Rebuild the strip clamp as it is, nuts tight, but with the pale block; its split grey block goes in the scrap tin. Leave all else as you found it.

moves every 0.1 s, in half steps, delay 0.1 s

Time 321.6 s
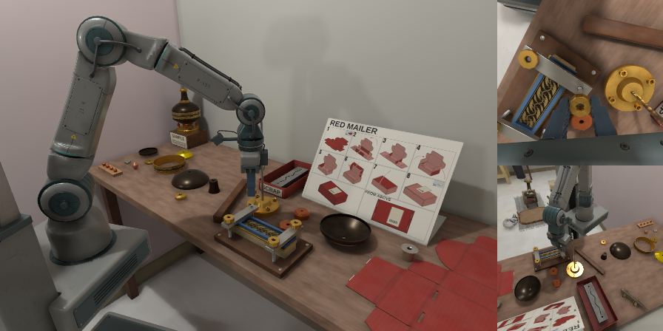C524 R500604442500600500505500600026e423505434

hold
hold
R500516500
R499532498
R499542498
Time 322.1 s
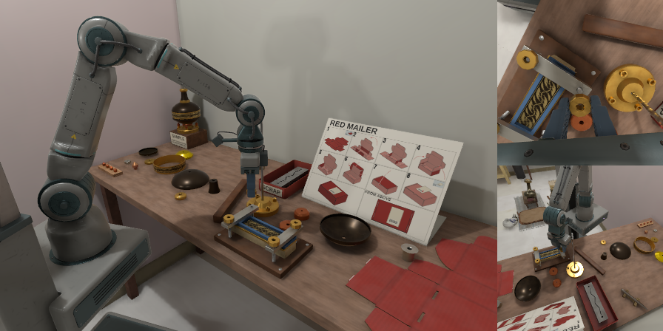C524 R500605442500600500505500600026e423505434

R498540499
R500532500
R500522500e512506493
R500510500e507502490
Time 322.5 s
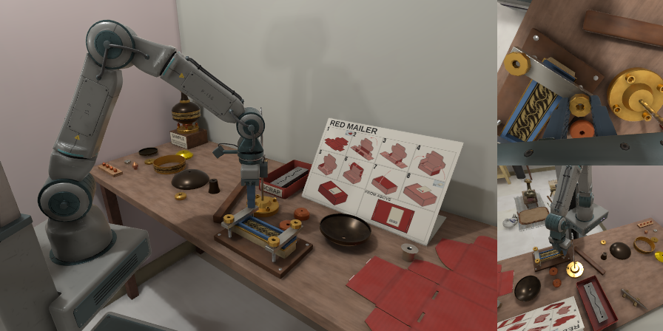C524 R500613441500600500505500600026e426507435

Re503500490
hold
hold
R500502500500544500500
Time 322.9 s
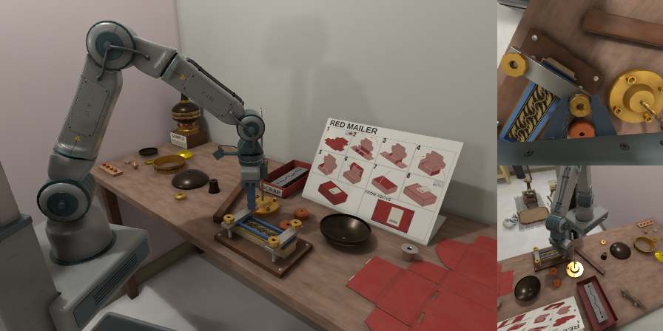C524 R500615441500600500505500600026e427507433

R500502500500590500500
R500502500498616499500
R500502500498618499500
R500502500500618500500
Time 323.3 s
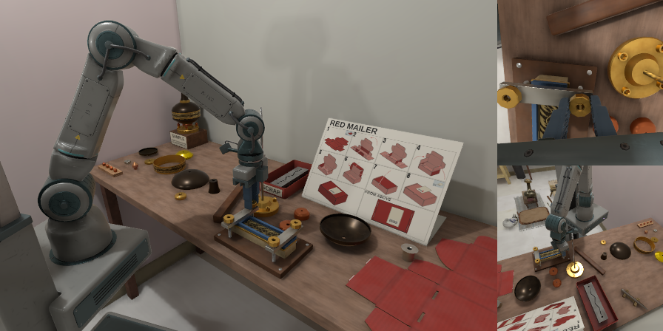C524 R500615441500600500560500580026e427507436

R500502500498618501500
R500502500498618501500
R500502500498618501500
R500502500498618501500
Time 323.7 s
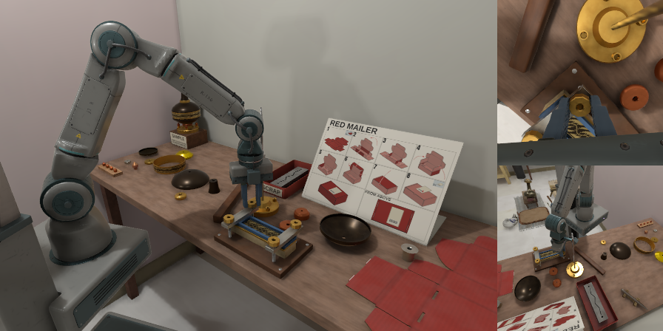C524 R500615441500600501599500511026e426508440

R500500500498618501500
R500500500498616501500
R500500500498616501500e499510539
R498500499498618501500
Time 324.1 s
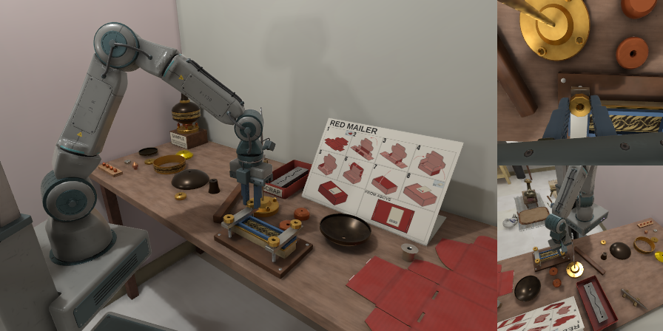C524 R500615441501600501576500435026e426509445

R498500499499618502500
R498500499499618502500
R498500499499618502500
R498500499499618502500
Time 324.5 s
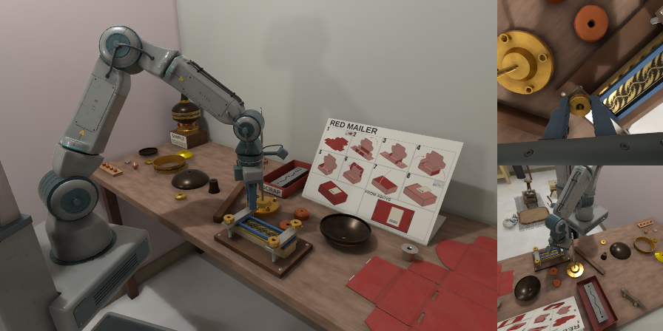C524 R500615441501600501505501400026e425511452

R498500499499616502500e503522549
R498500499499616502500
R500500500499616502500
R500500500499612502500
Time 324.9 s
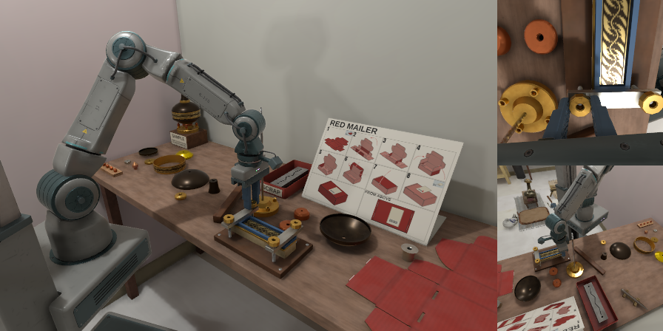C524 R500615441501600500431501428026e425514461

R500500500499602502500
R500500500499570502500
R500500500499536502511
R500500500499512502500
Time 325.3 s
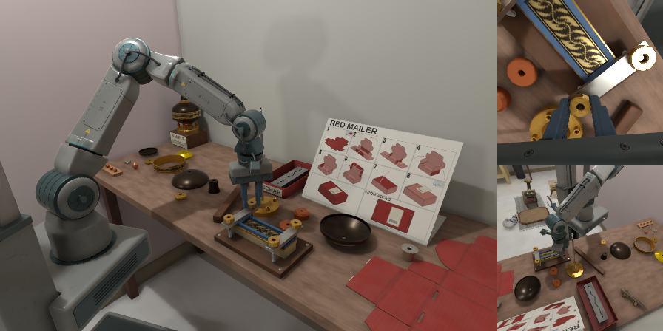C524 R500615441501600500403501477026e425518469

hold
hold
R498500499500492500500
R498500499502456501500
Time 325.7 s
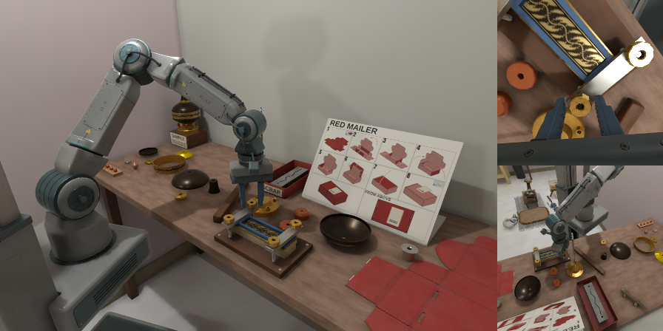C524 R500615441500600500402500482037e425519469

R500500500502416501500
R501500498500390500500
R500500500500384500500e499480460
R498498499500384500500
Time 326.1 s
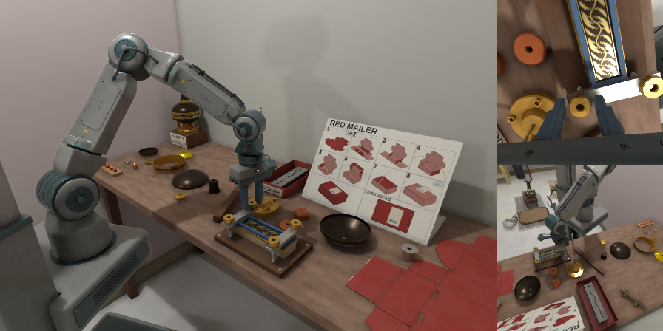C524 R500615441500600500421500439037e425515463

R500498500502386501500
R500500500502386501500
R500500500500386500500
R500500500500386500500
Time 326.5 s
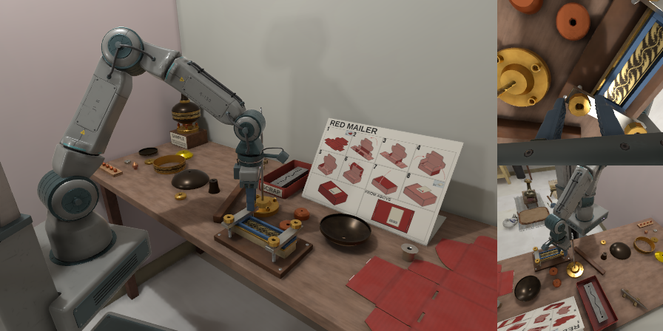C524 R500615441500600500499500400037e425512455

R500500500500386500500
R502500501502384501500
R500500500502384501500
R498500499500386500500e500494477
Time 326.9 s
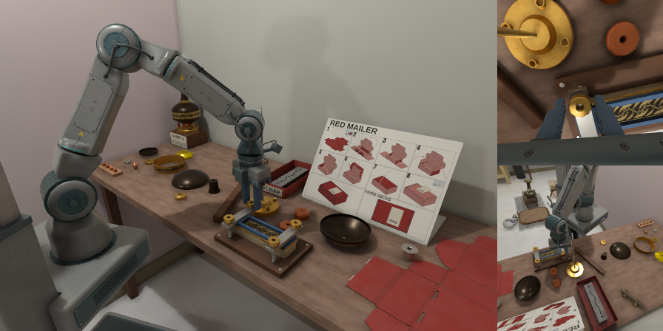C524 R500615441500600500571500430037e426509447

R498500499500386500500
R499500502500384500500
R502500499502384501500
R500500500502386501500
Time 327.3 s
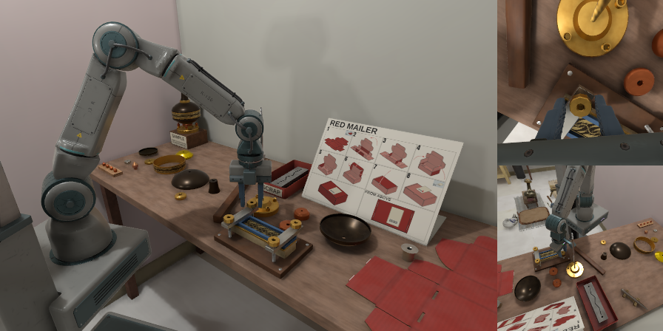C524 R500615441500600500600500502037e426508442

R500500500502386501500
R500498500502386501500
R500500500500384500500
R500500500501384498500
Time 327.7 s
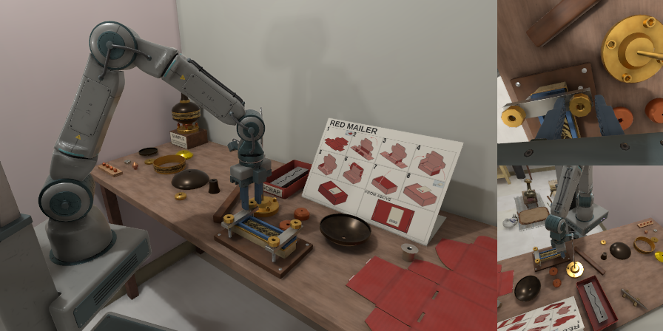C524 R500615441500600500569500573037e427508437

R500500500502392501500
R500500500502430501500
R500500500
hold
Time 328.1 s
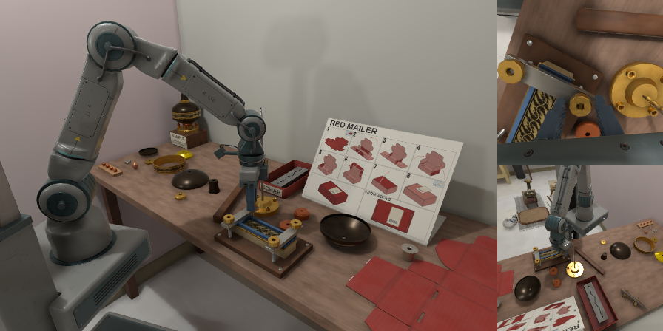C524 R500615441500600500516500599037e428507433

R500498500500500500500
R500500500
hold
R500500500500500500463
R500500500
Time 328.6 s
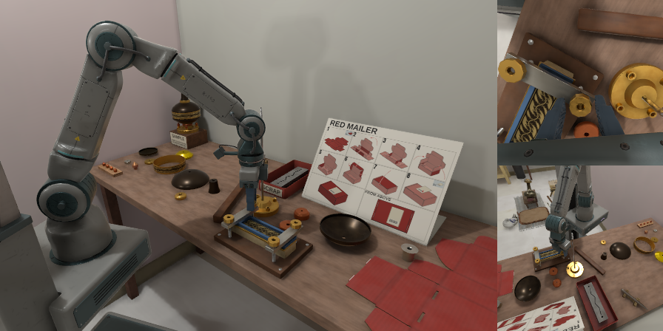C524 R500615441500600500513500599037e427507433

hold
hold
R500500500500524500500
R500500500500568500500
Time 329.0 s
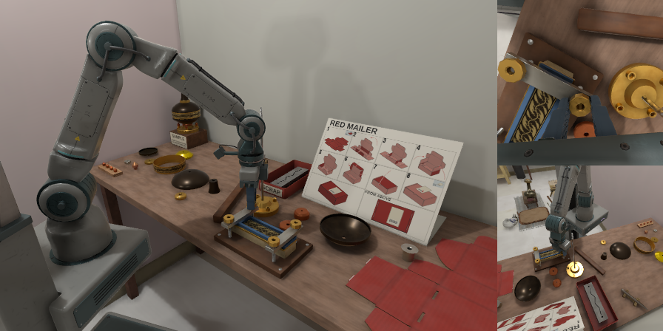C524 R500615441500600500513500599026e427507433

R500500500498602499500e497502526
R500500500498614499500
R500500500498614499500
R500500500498614499500
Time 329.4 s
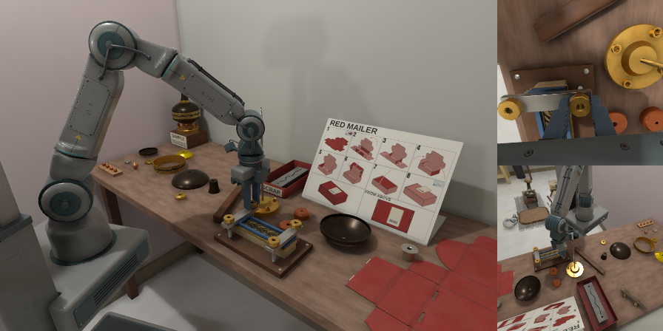C524 R500615441500600501566500575026e427507436

R500500500498614499500
R500500500498616501500
R500500500498616501500
R500500500498616501500
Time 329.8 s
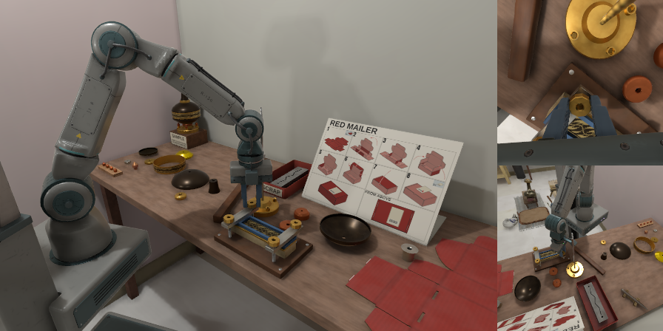C524 R500615441500600501600500495026e426508441

R500500500498614501500e498508537
R500500500498614501500
R500500500498614501500
R500500500498616501500
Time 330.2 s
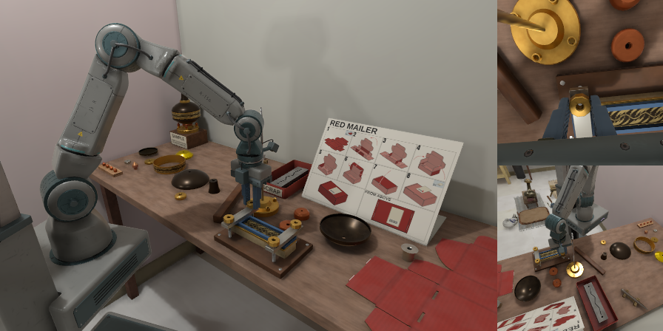C524 R500615441501600501566500425026e426509447

R500500500498616501500
R500500500499616502500
R500500500499614502500
R500500500499614502500e501520546
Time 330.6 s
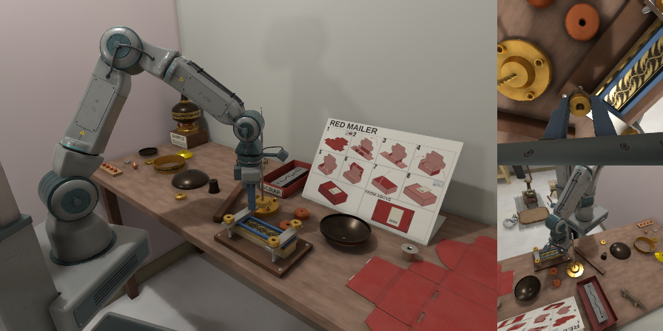C524 R500615441501600501492501400026e425511453

R500500500499614502500
R500500500499616502500
R500500500499612502500
R500500500499606502500
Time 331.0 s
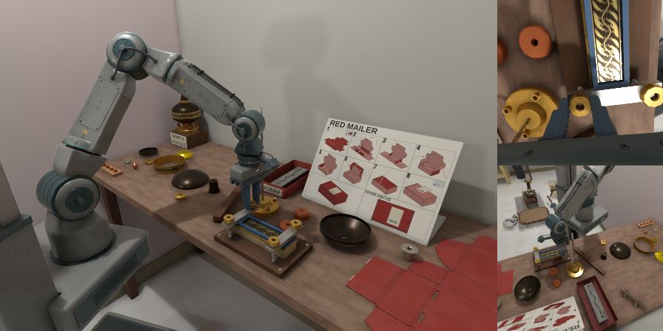C524 R500615441501600501430501429026e425515462

R500500500499584502500
R500500500499552502500
R500500500499522502511
hold
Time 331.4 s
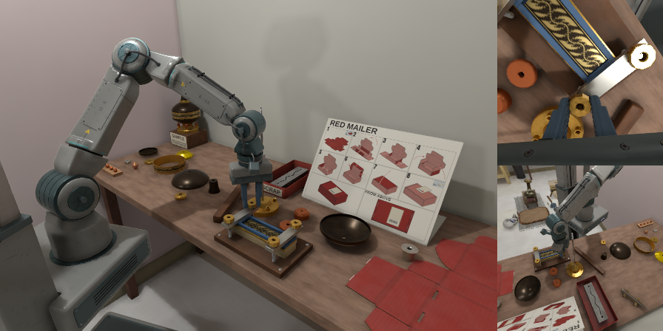C524 R500615441501600500402501481026e425518468

R498500499499502502500
hold
R498500499499476502500
R500500500500432500500e502486478
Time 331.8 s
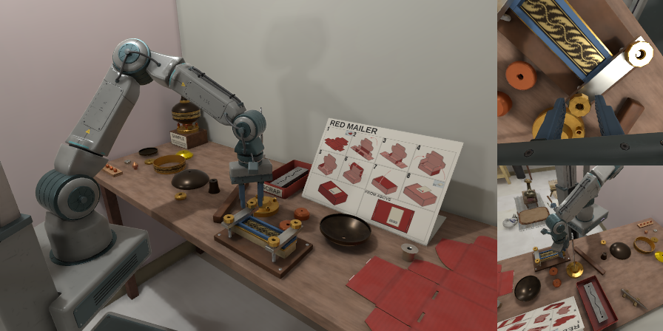C524 R500615441500600500402500482037e425519469

R501500498502398501500
R500500500502386501500
R500500500502386501500
R500498500500386500500
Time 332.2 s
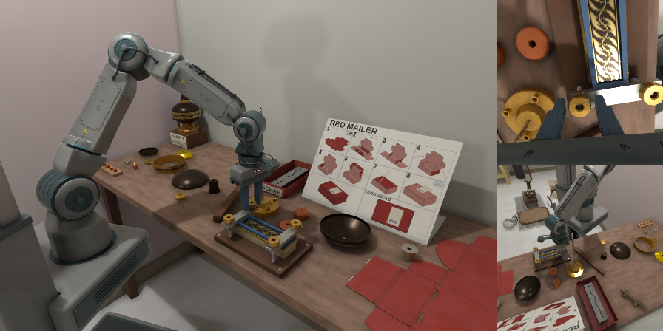C524 R500615441500600500435500424037e425515462

R500498500500386500500
R500500500500386500500
R500500500502384501500
R500500500502384501500e500492469
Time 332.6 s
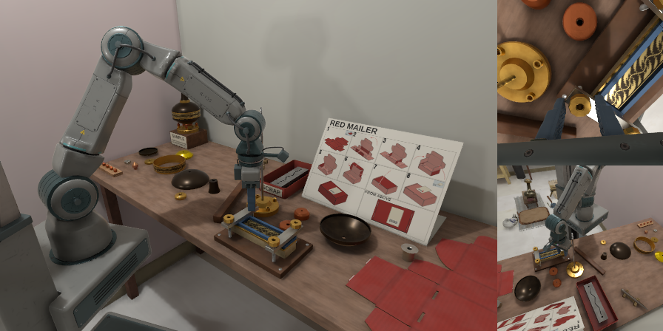C524 R500615441500600500499500400037e426511454

R500500500502386501500
R499500502500386500500
R500498500500386500500
R500500500502384501500
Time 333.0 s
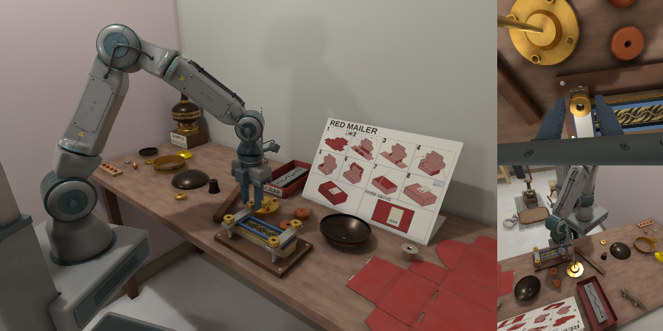C524 R500615442500600500571500429037e426510447

R500500500502384501500
R501500498502386501500
R500500500500386500500
R500500500501386498500
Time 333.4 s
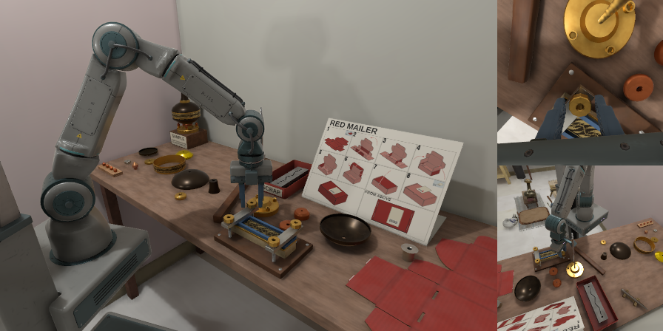C524 R500615441499600500599500512037e427508441

R500500500502384499500
R498500499502384501500
R500500500500386500500
R500500500500386500500
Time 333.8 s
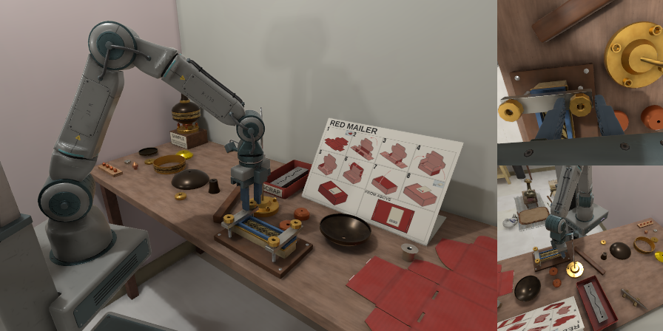C524 R500615441500600500568500573037e427508436

R500500500502410501500
R500500500502452501500
R500500500500486500500
hold
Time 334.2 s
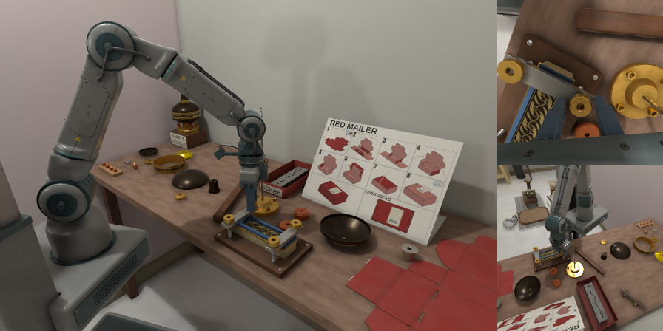C524 R500615441500600500515500599037e428507432

hold
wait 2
R500500500500500500463
hold
hold
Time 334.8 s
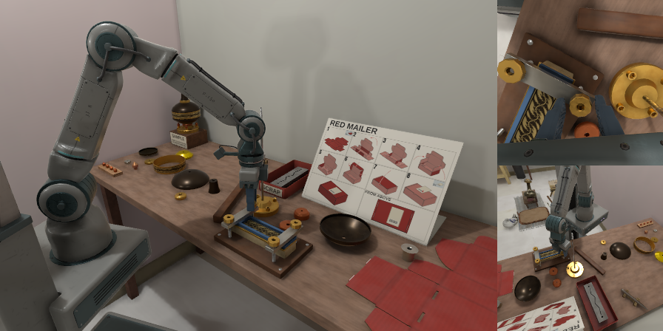C524 R500615441500600500514500599035e428507433

hold
R498500499500524500500e499500512
R498500499500566500500
R498500499500600500500
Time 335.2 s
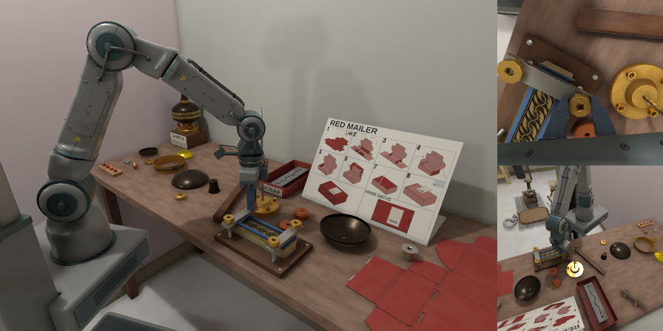C524 R500615441500600500515500599026e428507433

R500500500500614500500
R500500500498616499500
R500500500498616499500
R500500500498614499500
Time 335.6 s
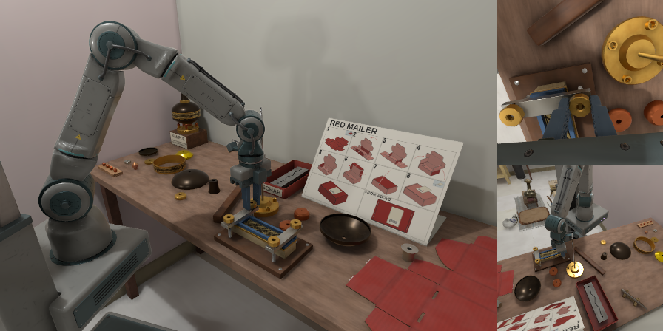C524 R500615441500600501573500568026e427508438

R500500500498614501500
R500500500498616501500
R500500500498616501500
R500500500498616501500e498508535
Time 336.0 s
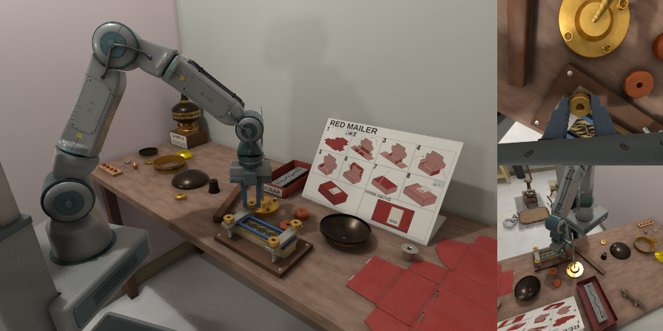C524 R500615441500600501599500485026e426508442

R500500500498614501500
R500500500498614501500
R500500500498614501500
R500500500498616501500
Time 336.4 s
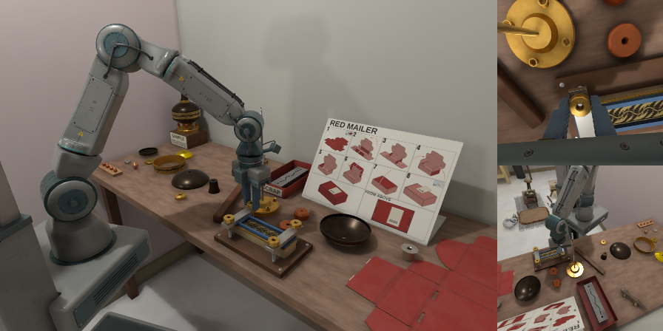C524 R500615441501600501566500425026e426510448

R500500500498616501500
R500500500498616501500e501518546
R500500500499614502500
R500500500499614502500
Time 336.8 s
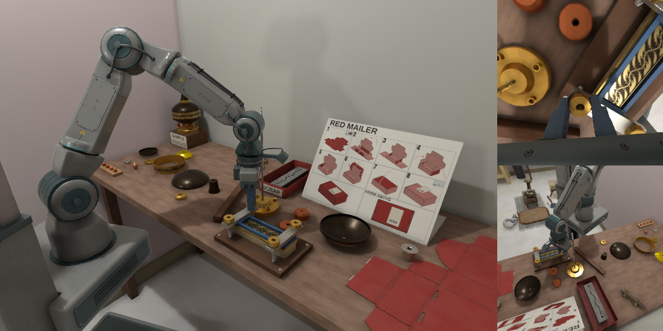C524 R500615441501600501492501400026e425512455

R500500500499614502500
R500498500499612504500
R500498500499606504500e505528549
R500498500499584502500
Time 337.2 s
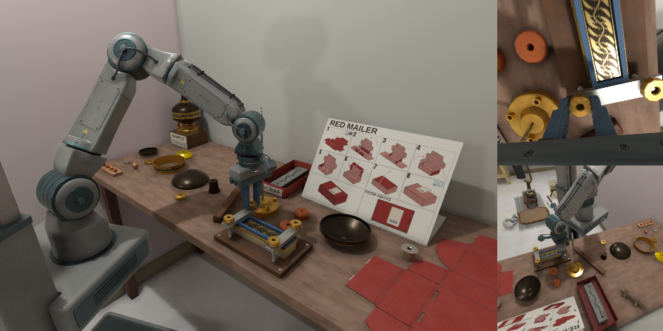C524 R500615441501600501417501444026e425516463

R500498500499552502500
R500498500499524502511
hold
hold
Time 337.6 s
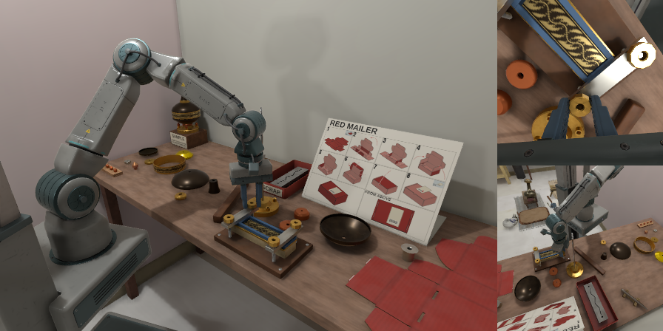C524 R500615442501600501402501481028e425519469

hold
R499502498499476502500
R498502499500434500500
R500500500500400500500
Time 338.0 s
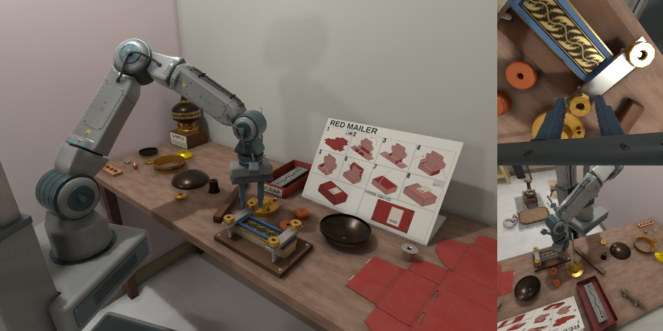C524 R500615441500600500402500478037e426519469

R500498500502386501500
R500500500502384501500
R500500500500384500500
R498500499500384500500e499486466
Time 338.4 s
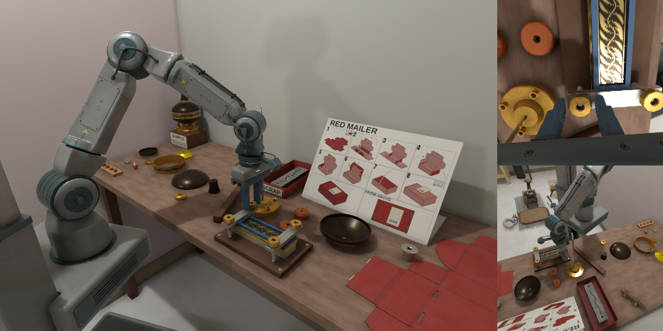C524 R500615441500600501443500418037e426514459

R500498500500386500500
R500500500502386501500
R500498500502386501500
R500500500502386501500
